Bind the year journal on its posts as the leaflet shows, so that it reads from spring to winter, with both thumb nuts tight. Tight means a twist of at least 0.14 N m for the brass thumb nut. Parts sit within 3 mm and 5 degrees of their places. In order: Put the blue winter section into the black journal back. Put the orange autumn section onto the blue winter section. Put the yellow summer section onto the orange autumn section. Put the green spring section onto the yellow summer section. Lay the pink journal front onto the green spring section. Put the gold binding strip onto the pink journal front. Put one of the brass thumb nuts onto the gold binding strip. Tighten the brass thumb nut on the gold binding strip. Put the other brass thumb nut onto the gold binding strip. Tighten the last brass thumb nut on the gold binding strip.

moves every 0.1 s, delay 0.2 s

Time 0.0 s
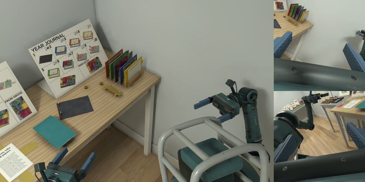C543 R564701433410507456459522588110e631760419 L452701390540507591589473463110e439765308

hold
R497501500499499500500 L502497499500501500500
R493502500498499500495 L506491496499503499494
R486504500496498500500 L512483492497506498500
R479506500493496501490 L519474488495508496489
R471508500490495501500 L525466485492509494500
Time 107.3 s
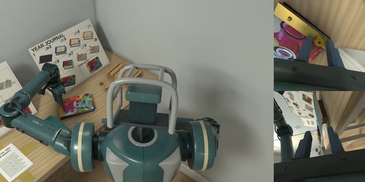C543 R459752463402518497518598509033e588758461 L399759506500600500423499564031e378703434

hold
L500500500
hold
hold
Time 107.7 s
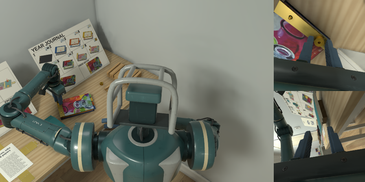C543 R459752463402518497518598509033e588758461 L398759506500600500423499563020e378703434

hold
L500501500500523500500e501496502
L500501500500546500500
L500502500500557500500
L500502500500557500500
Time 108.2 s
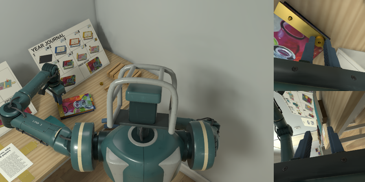C543 R459752463402518497518598509033e588758461 L398759506500600500438500578020e378702434

L500502500500557500500
L500502500500557500500
L500502500500557500500
L500501500500557500500e500498499
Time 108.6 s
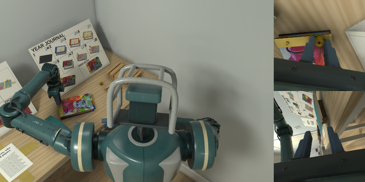C543 R459752463402518497518598509033e588758461 L398759506500600500515500599020e378703434

L500502500500558501500
L500502500500556501500
L500501500500543500500
L500501499500528499500
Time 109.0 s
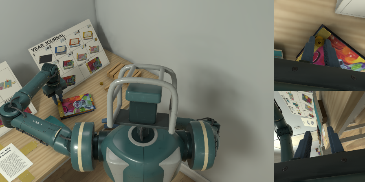C543 R459752463402518497518598509033e588758461 L399759506500600500583500556020e378703434

L500501499500520500500
L500501500500518500500
L500501500500518500500
L500501500500519500500
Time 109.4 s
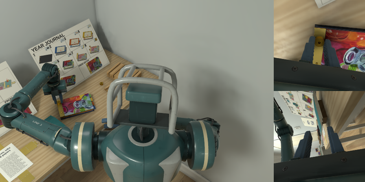C543 R459752463402518497518598509033e588758461 L399759506500600500599500514020e377704434

L500501500500519500500
L500501500500519500500
L500501500500519500500
L500501500500519500500
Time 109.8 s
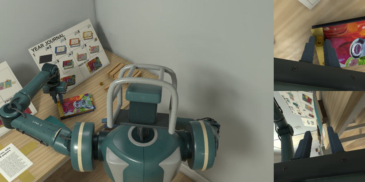C543 R459752463402518497518598509033e588758461 L399759506500600501600500490020e377704434

L500501500500518500500e500497499
L500501500500521500500
L500501500500534500500
L500501500500548500500
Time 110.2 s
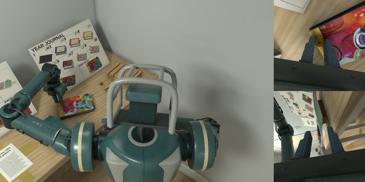C543 R459752463402518497518598509033e588758461 L399759506500600501593500463020e377703433

L500501499500555500500
L500501500500557501500
L500501500500558501500e501498502
L500501500500557500500
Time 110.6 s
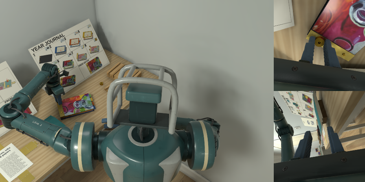C543 R459752463402518497518598509033e588758461 L399759506501600500549500413020e377704434

L500501500500557500500
L500501500500558500500
L500501500500558500500
L500501500500557500500
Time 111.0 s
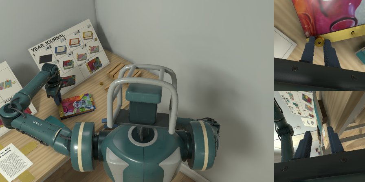C543 R459752463402518497518598509033e588758461 L399759506500600500468500405020e377704434

L500501500500557500500e500497499
L500501500500557500500
L500501500500557500500
L500501500500549500511
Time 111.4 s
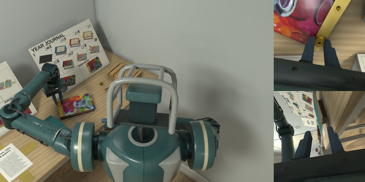C543 R459752463402518497518598509033e588758461 L399759506500600500409500459020e377704434

L500501500500511500500
L500500500500470500500
L500499500500448500500
L500499500500443500500e500497499
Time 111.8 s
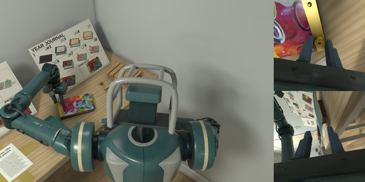C543 R459752463402518497518598509033e588758461 L399759506500600500400500497031e377705434

L500500500500442500500
L500499501500443500500
L500500500500443500500
L500500500500442500500
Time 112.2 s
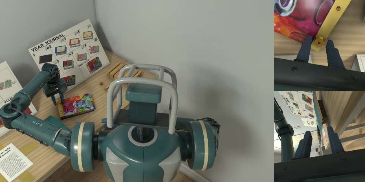C543 R459752463402518497518598509033e588758461 L399759506500600500434500425031e377704434

L500500500500442500500e500497499
L500500500500443500500
L500500500500443500500
L500500500500444500500
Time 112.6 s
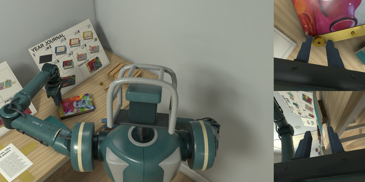C543 R459752463402518497518598509033e588758461 L398759506500600500511500401031e378704434

L500500501500442500500
L500500500500442500500e500497499
L500500500500443500500
L500500500501443500500
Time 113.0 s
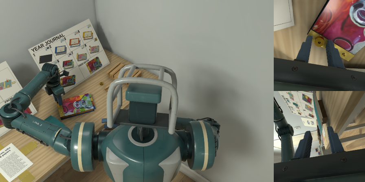C543 R459752463402518497518598509033e588758461 L399759506500600500580500440031e378704434

L500500500500443500500
L500500500500443500500
L500500500500443500500e500497499
L500500500500442500500
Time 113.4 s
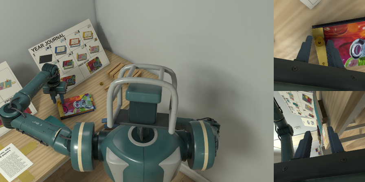C543 R459752463402518497518598509033e588758461 L398759506500600500598500519031e377704434

L500500500500443500500
L500500500500445500500
L500500500500458500500
L500500500500472500500
